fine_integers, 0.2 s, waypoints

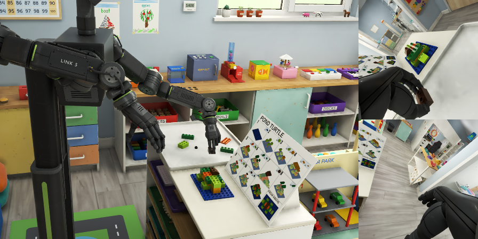R 278 -442 421, -1 0 -100, 92 -39 -1, 81, tips 13 -10 103, 18 89 104, 3 90 105, -11 90 102, -24 88 86. L 563 221 59, 14 1 -99, -8 100 0, 27, tips 13 -20 104, 20 -59 105, 5 -59 105, -8 -34 49, -18 -33 44. Base. Camera 311 -1398 910, 5 92 -40, 100 -4 5
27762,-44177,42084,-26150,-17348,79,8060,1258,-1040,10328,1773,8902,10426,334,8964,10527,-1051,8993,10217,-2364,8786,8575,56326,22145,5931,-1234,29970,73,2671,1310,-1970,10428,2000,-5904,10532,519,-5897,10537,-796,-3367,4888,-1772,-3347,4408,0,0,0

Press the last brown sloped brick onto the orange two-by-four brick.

27769,-44179,42079,-26153,-17353,81,8060,1252,-1034,10329,1776,8897,10428,330,8961,10529,-1056,8989,10218,-2368,8783,8577,56243,22107,5897,-1236,29972,53,1146,1401,-3254,10123,1905,-5208,10378,504,-5254,10332,-798,-3464,4780,-1765,-3429,4311,1,0,-1
